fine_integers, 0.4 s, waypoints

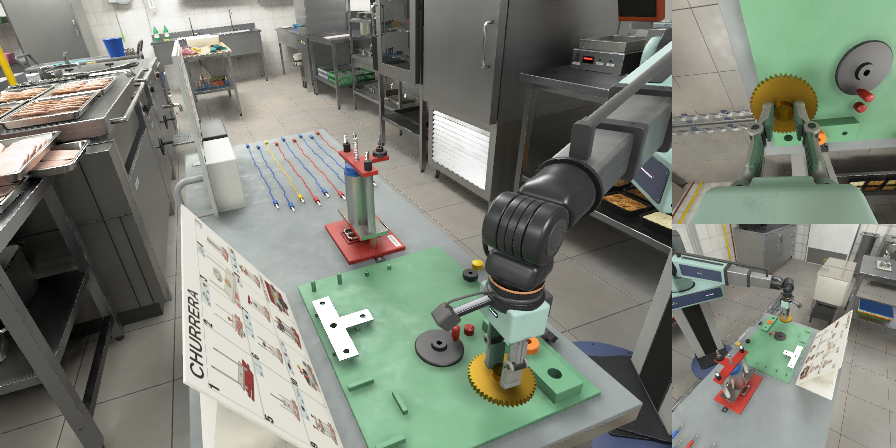R 443 528 89, 1 0 -100, 45 -89 0, 25. Base. Camera 543 965 568, 23 -84 -49, -97 -21 -9
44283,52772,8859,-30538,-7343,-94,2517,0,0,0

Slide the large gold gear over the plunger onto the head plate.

44279,52770,10582,-30533,-7357,-98,7,-5,8,-1
